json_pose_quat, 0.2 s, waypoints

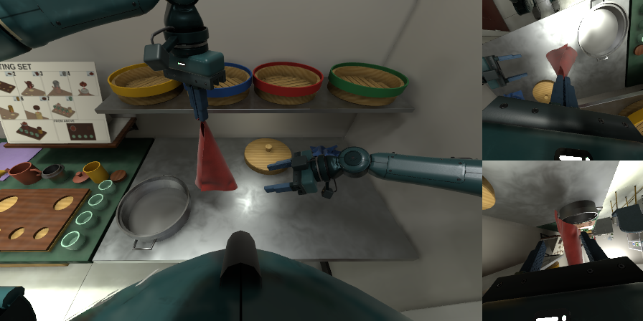R 433 -86 206, 20 84 -51, -98 20 -5, 68. L 452 86 404, 0 0 -100, 52 86 0, 2. Base. Head 0 46. Camera 110 0 610, 70 0 -72, 0 -100 0
{"right": {"position": [0.433, -0.086, 0.206], "rotation": [0.397, -0.557, 0.666, 0.297], "gripper": 0.068}, "left": {"position": [0.452, 0.086, 0.404], "rotation": [0.001, -0.268, -0.964, 0.000], "gripper": 0.002}, "base": [0.000, 0.000, 0.000], "head": [-0.001, 0.800]}

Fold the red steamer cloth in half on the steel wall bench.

{"right": {"position": [0.431, -0.084, 0.206], "rotation": [0.411, -0.543, 0.669, 0.298], "gripper": 0.065}, "left": {"position": [0.454, 0.087, 0.404], "rotation": [0.000, -0.189, -0.982, 0.002], "gripper": 0.001}, "head": [0.002, 0.798]}
